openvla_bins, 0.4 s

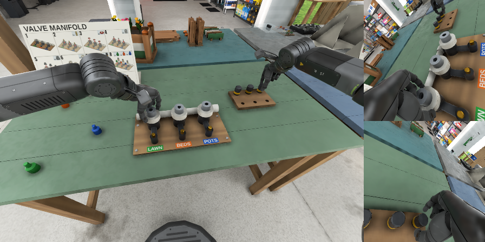R 382 -171 675, -1 66 75, 30 -71 63, 27, tips 15 18 124, 15 76 125, 6 44 74, -10 40 66, -22 39 59. L -108 -26 507, -2 66 75, -54 62 -57, 33, tips 16 -14 124, 14 -80 125, 7 -45 63, -10 -42 56, -22 -41 51. Base. Head -6 41. Camera 442, 1 -66 -75

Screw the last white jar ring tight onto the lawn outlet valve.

128 128 128 128 128 128 71 128 128 128 128 128 128 128 128 128 128 128 128 128 128 128 128 128 128 128 187 195 47 128 128 128 128 128 128 128 128 128 128 127 127 128 128 128 128 128 128 128 128
